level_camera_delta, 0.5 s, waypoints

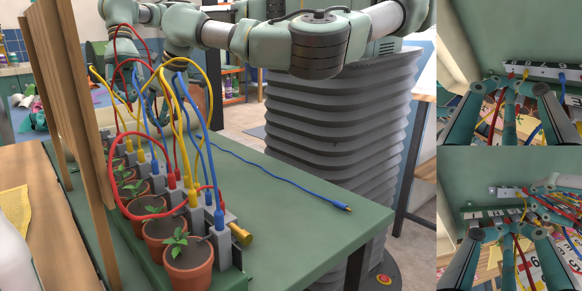R -240 165 757, 9 91 -42, 17 -42 -89, 2, tips 0 -8 145, 8 3 146, -9 3 146. L -157 218 720, -36 91 22, 78 42 -46, 2, tips 0 7 145, 9 -4 146, -9 -4 147. Base. Camera 348, -2 38 93, 100 5 0

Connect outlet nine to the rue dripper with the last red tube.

R457528468500500501498t500502498i494498497m507498497 L463540504500500501498t500498498i493503496m508503496 B500500500
